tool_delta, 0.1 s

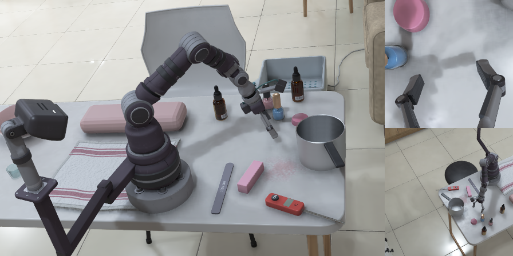R 49 873 1241, 33 94 11, 13 8 -99, 68. Camera 908, -11 56 82, 98 19 0

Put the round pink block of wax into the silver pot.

R537494473496503512500
